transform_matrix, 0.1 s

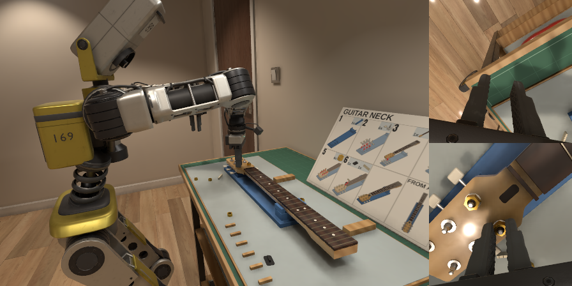R 476 -4 75, 0 0 -100, -63 -78 0, 13. L 438 346 164, 0 1 -100, 60 -80 0, 25. Base. Camera 39 -797 402, 38 89 -26, 91 -41 -8
right matrix: 0.780 -0.625 -0.003 0.476 -0.625 -0.780 0.000 -0.004 -0.002 0.002 -1.000 0.075; gripper: 0.013
left matrix: 0.800 0.600 0.004 0.438 0.600 -0.800 0.005 0.346 0.006 -0.002 -1.000 0.164; gripper: 0.025
base: 0.000 0.000 0.000

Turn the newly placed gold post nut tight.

right matrix: 0.387 -0.922 -0.001 0.477 -0.922 -0.387 -0.003 -0.004 0.002 0.002 -1.000 0.075; gripper: 0.000
